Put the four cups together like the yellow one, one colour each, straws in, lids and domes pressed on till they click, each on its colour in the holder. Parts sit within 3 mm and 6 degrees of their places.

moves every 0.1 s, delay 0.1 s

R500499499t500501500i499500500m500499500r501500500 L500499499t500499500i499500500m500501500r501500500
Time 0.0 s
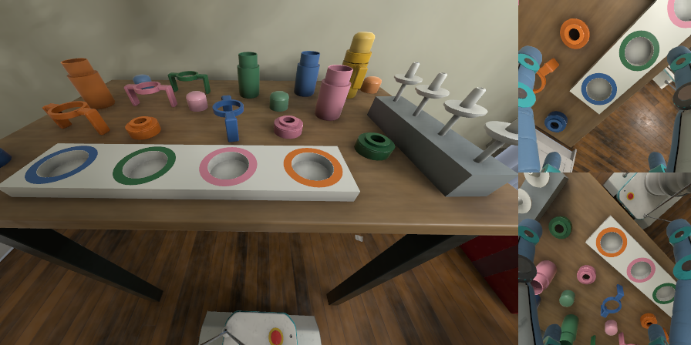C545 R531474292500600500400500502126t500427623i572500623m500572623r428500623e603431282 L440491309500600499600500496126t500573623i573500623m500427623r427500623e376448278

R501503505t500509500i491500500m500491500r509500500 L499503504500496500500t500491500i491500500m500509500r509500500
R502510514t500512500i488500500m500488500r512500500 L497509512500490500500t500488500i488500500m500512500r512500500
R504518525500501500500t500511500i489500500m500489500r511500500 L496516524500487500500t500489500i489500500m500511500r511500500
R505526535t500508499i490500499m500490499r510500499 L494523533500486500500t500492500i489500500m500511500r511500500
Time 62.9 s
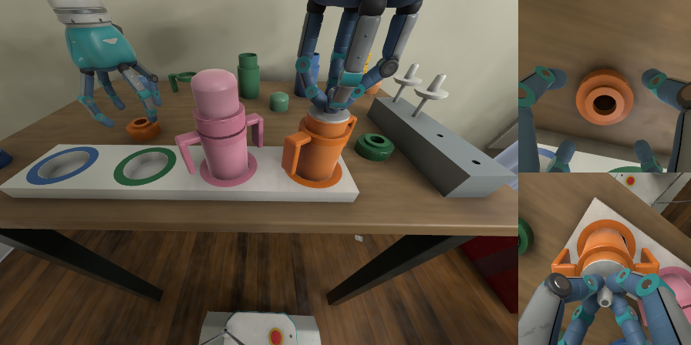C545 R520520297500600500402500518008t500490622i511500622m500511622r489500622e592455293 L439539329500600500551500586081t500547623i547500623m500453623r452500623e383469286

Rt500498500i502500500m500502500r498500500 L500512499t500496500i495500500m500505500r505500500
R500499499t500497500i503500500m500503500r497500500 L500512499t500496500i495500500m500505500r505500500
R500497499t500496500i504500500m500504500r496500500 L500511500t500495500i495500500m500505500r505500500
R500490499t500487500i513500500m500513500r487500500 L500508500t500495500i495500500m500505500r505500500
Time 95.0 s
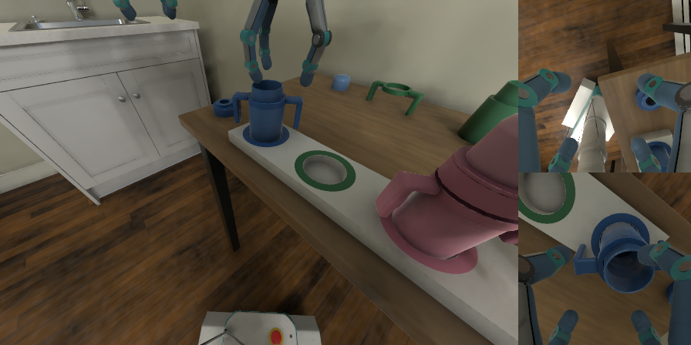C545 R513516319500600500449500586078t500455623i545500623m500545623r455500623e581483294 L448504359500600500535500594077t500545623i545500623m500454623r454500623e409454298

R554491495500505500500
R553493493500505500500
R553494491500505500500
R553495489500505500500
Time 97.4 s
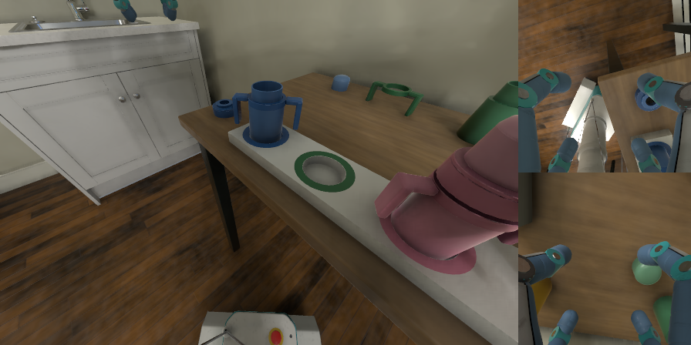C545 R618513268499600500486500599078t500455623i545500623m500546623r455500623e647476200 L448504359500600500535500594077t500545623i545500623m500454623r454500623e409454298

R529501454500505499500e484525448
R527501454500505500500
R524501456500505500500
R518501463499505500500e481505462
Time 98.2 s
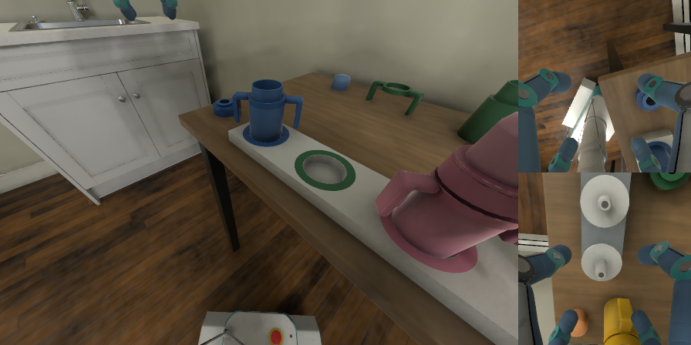C545 R636514238499600500499500600078t500455623i545500623m500546623r455500623e635484170 L448504359500600500535500594077t500545623i545500623m500454623r454500623e409454298

hold
Rt500504500i496500500m500496500r504500500
R500502499t500512500i488500500m500488500r512500500e499498497
R500506497t500512500i488500500m500488500e497496493
R500509497t500512500i488500500m500488500r512500500e497494493
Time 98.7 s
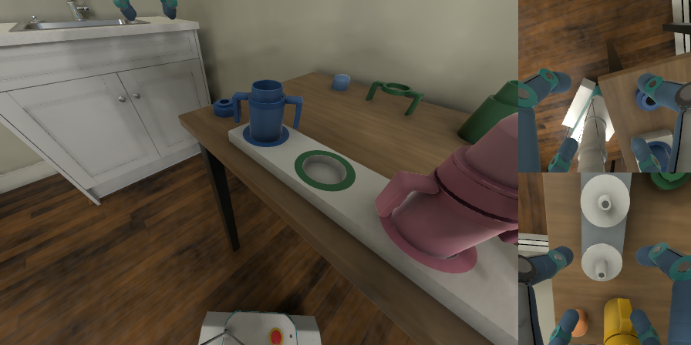C545 R636515238500600500499500600065t500461623i539500623m500540623r460500623e634483169 L448504359500600500535500594077t500545623i545500623m500454623r454500623e409454298

R500511498t500512500i488500500m500488500r512500500e497496493
R500512499t500512500i488500500m500488500r512500500e497500495
R500512499t500512500i488500500m500488500r513500500e497503497
R500508499t500512500i487500500m500488500r513500500e498503497
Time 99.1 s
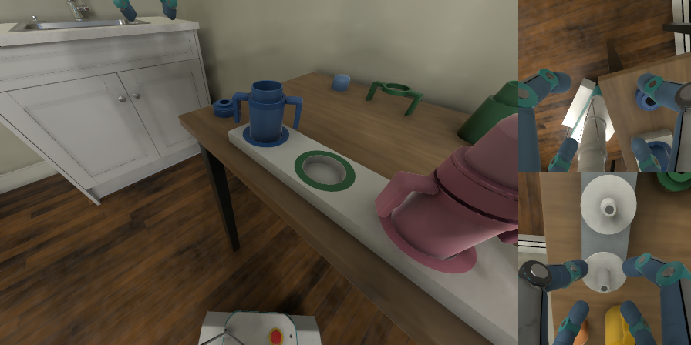C545 R636521238500600500498500600037t500476623i526500623m500526623r474500624e633483167 L448504359500600500534500594077t500545623i545500623m500454623r454500623e409454298

R500505500t500512500i487500500m500488500r513500500
Rt500505499i492500499r508500499
Rt500505498i492500497m500492497r508500497
R500499499t500503500i496500499m500496499r504500499
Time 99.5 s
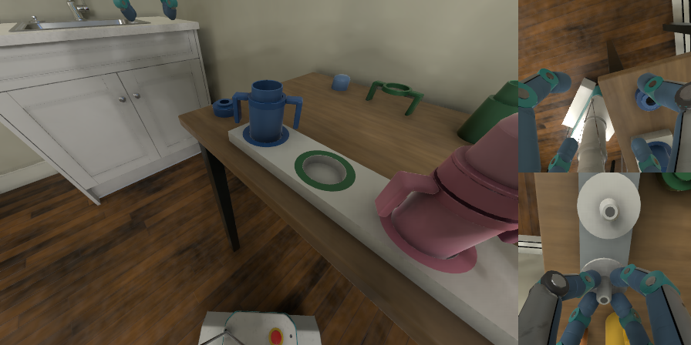C545 R636523238500600500498500600013t500487622i513500623m500514623r487500623e633483167 L448504359500600500535500594077t500545623i545500623m500454623r454500623e409454298

Rt500503499i495500498m500495498r505500498
Rt500507497i489500495m500489495r511500495
Rt500511493i482500489m500482489r518500489
R500495499t500511493m500482489r518500489 L505499499
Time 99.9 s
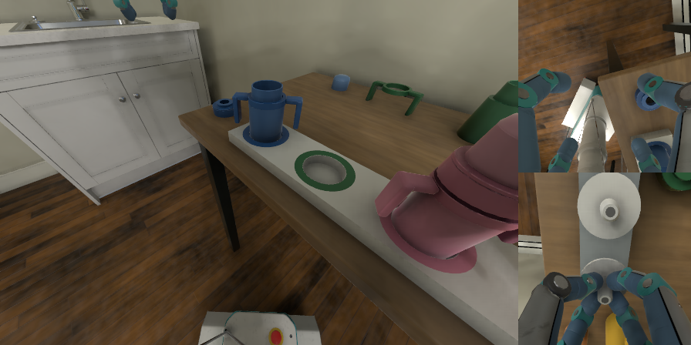C545 R636523238500600500498500600009t500489622i511500622m500511622r489500622e633483167 L448504359500600500535500594077t500545623i545500623m500454623r454500623e409454298

R500488499 L513499497
R500478500m500484490 L523498495
R500469500 L533498494
R497467505 L533499494
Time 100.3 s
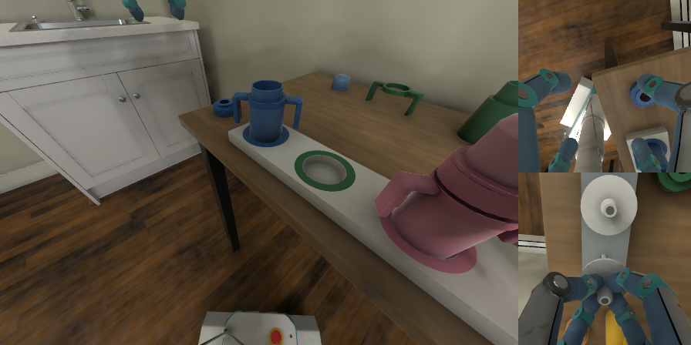C545 R636516238500600500498500600008t500490622i510500622m500511622r490500622e634480168 L456504358500600500535500594077t500545623i545500623m500454623r454500623e414454300

R493471516 L526499495
R488475527 L516499497
R482478537
R477480541
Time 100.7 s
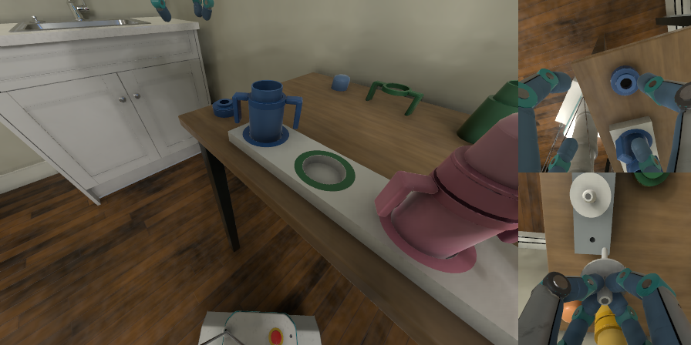C545 R632504247500600500498500600008t500490622i510500622m500511622r490500622e642472182 L466504356500600500534500594077t500545623i545500623m500454623r454500623e419454300

R474481541
R471483540500500500500
R469484538
R466484536
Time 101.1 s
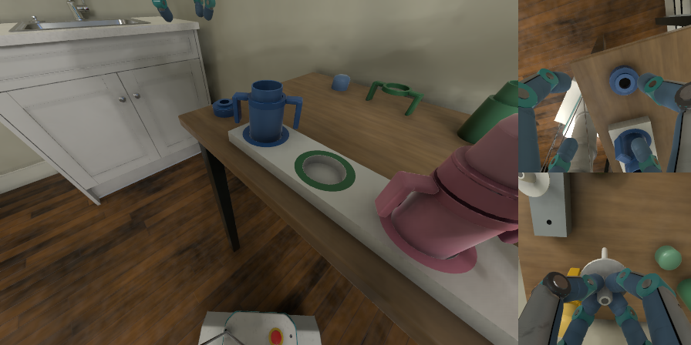C545 R620497265500600499498501600008t500490622i510500622m500511622r490500622e646455203 L466504356500600500534500594077t500545623i545500623m500454623r454500623e419454300

R462485533
R460486529 L500498499
R458486526
R455486523
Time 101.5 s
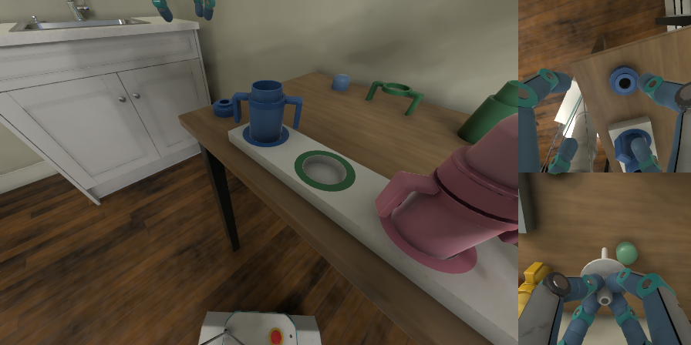C545 R603491280500600499498501600008t500490622i510500622m500511622r490500622e641437221 L466504356500600500534500594077t500545623i545500623m500454623r454500623e419454300

R453487519500500500500e475467537
R451488516e473472535
R450489512e471475533
R450489509501500500500e470477529
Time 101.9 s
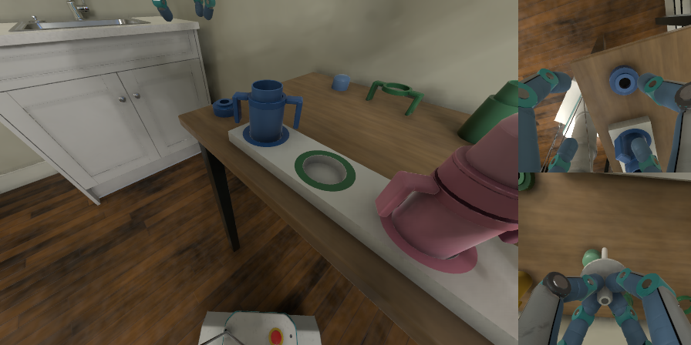C545 R582486288500600499498501600008t500490622i510500622m500511622r490500622e628423237 L466504356500600500535500594077t500545623i545500623m500454623r454500623e419454300

R451490505
R458491502
R469493501
R481496499
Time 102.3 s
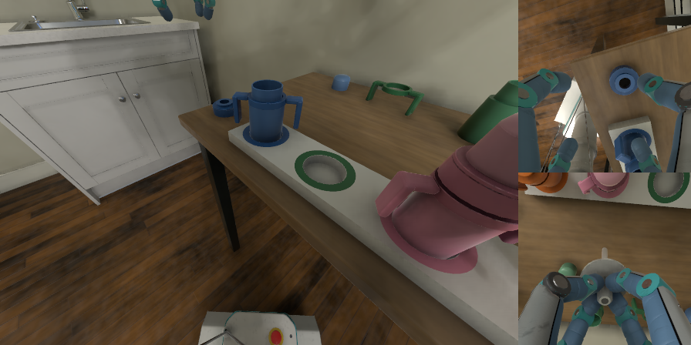C545 R562482291500600500498500600008t500490622i510500622m500511622r490500622e616415247 L466504356500600500535500594077t500545623i545500623m500454623r454500623e419454300

R492497499
hold
hold
hold
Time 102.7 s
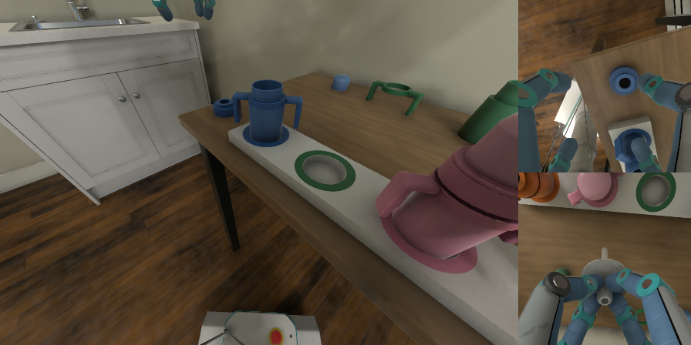C545 R559481291500600500499500600008t500490622i510500622m500511622r490500622e614415247 L466504356500600500535500594077t500545623i545500623m500454623r454500623e419454300

hold
hold
R501499498
hold
hold
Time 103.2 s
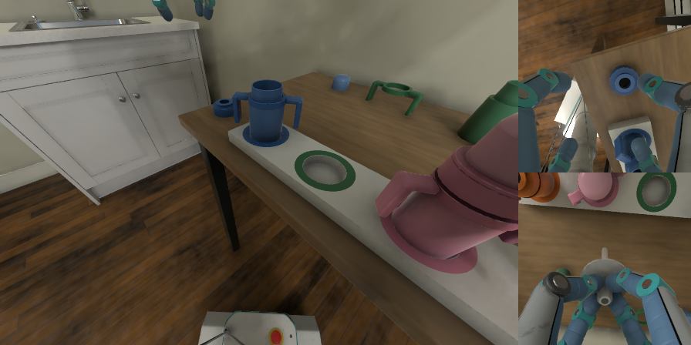C545 R559481291500600500498500600008t500490622i510500622m500511622r490500622e615415247 L466504356500600500535500594077t500545623i545500623m500454623r454500623e419454300

hold
B498500504
B492500514
B488500524
R499498497 L499497496 B490501522
